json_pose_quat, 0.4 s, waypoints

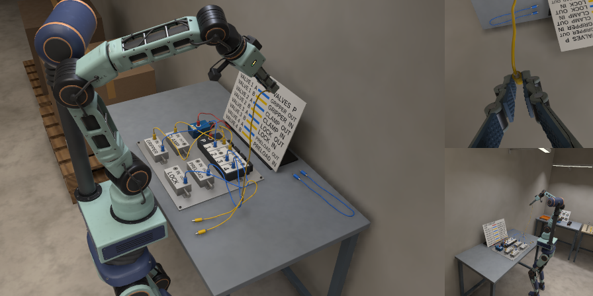R 415 -147 588, 66 8 -75, -11 99 0, 13. Base. Camera -199 -984 1161, 39 69 -61, 88 -48 1
{"arm": {"position": [0.415, -0.147, 0.588], "rotation": [0.355, -0.053, 0.933, 0.021], "gripper": 0.013}, "base": [0.000, 0.000, 0.000]}

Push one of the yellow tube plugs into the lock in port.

{"arm": {"position": [0.422, -0.012, 0.612], "rotation": [0.304, -0.251, 0.915, 0.085], "gripper": 0.000}}
